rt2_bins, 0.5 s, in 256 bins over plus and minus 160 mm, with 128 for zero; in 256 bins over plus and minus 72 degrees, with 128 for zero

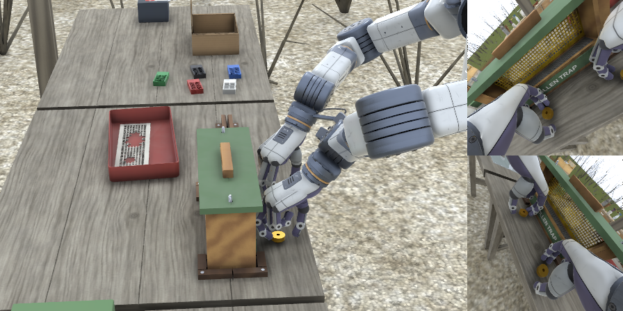R 486 -116 18, 0 0 -100, 82 58 0, 46, tips 15 16 125, 23 77 125, 6 77 125, -10 40 66, -21 39 60. L 507 58 22, 2 0 -100, -100 1 -2, 39, tips 15 -19 124, 24 -75 125, 6 -73 125, -10 -40 66, -22 -39 60. Base. Camera 679 1350 850, -5 -89 -45, -100 7 -1

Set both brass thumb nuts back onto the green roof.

0 129 128 128 128 128 128 132 128 128 128 128 128 128 128 128 128 128 128 128 128 128 128 124 128 128 128 128 128 169 129 120 127 128 132 127 128 135 128 128 128 127 129 128 127 128 128 128
